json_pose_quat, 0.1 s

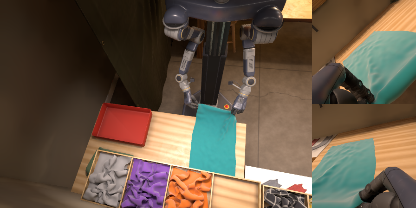R 237 -66 64, 17 75 -64, 98 -21 1, 0, tips 13 42 125, 25 48 125, 6 50 126, -10 43 56, -22 42 51. L 254 174 64, 27 -8 -96, -93 25 -28, 0, tips 15 -41 125, 24 -49 125, 6 -49 125, -10 -43 56, -22 -42 51. Base. Camera 893 0 1436, -40 -24 -88, -22 96 -16
{"right": {"position": [0.237, -0.066, 0.064], "rotation": [0.266, -0.704, -0.568, -0.334], "gripper": 0.000, "thumb": [0.013, 0.042, 0.125], "index": [0.025, 0.048, 0.125], "middle": [0.006, 0.050, 0.126], "ring": [-0.010, 0.043, 0.056], "little": [-0.022, 0.042, 0.051]}, "left": {"position": [0.254, 0.174, 0.064], "rotation": [0.083, -0.601, 0.787, -0.111], "gripper": 0.000, "thumb": [0.015, -0.041, 0.125], "index": [0.024, -0.049, 0.125], "middle": [0.006, -0.049, 0.125], "ring": [-0.010, -0.043, 0.056], "little": [-0.022, -0.042, 0.051]}, "base": [0.000, 0.000, 0.000]}

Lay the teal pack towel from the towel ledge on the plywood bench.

{"right": {"position": [0.220, -0.067, 0.054], "rotation": [0.265, -0.703, -0.571, -0.330], "thumb": [0.021, 0.090, 0.097], "index": [0.016, 0.026, 0.113], "middle": [0.003, 0.027, 0.110], "ring": [-0.010, 0.042, 0.056], "little": [-0.021, 0.042, 0.051]}, "left": {"position": [0.237, 0.174, 0.054], "rotation": [0.080, -0.601, 0.788, -0.108], "thumb": [0.021, -0.085, 0.097], "index": [0.016, -0.027, 0.113], "middle": [0.003, -0.028, 0.111]}}
